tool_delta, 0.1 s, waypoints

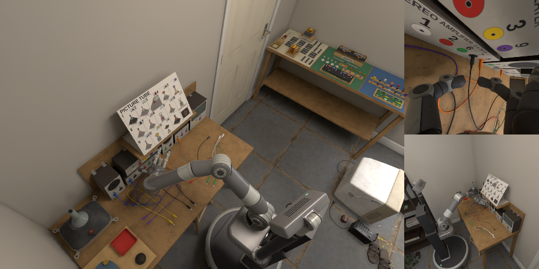R -195 1388 745, -3 63 78, 37 -71 59, 23, tips 0 -25 158, 30 126 156, 0 22 160, -30 124 157. Camera 1460, 6 81 59, 100 -7 0

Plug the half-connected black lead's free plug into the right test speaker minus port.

R496499488499499500501t500500500i500499501m500500500r500500500
